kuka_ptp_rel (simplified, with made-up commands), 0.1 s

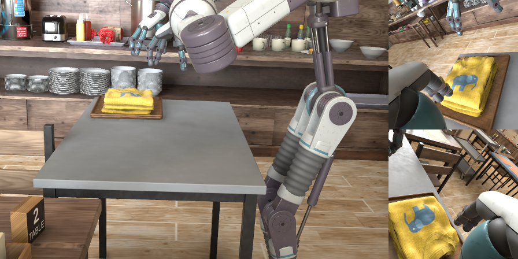R joints 67 86 -71 119 83 -40 -5, 544 -396 223, 0 -1 -100, 80 60 0, 119, tips 22 -14 152, 30 130 154, 6 130 155. L joints 68 35 -76 132 38 -78 48, 467 -75 222, 0 -1 -100, -74 68 -1, 119, tips 21 14 152, 30 -129 154, 6 -130 155. Torso joints 545. Base. Camera 474 1657 487, -6 -96 -28, -100 5 5

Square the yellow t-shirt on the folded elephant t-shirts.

R: PTP_REL {A1 -0.47, A2 1.50, A3 -0.15, A4 1.39, A5 -2.39, A6 0.72, A7 3.93}
R: GRIP(118.5)
L: PTP_REL {A1 -0.38, A2 0.21, A3 0.16, A4 1.20, A5 -1.17, A6 -1.87, A7 2.13}
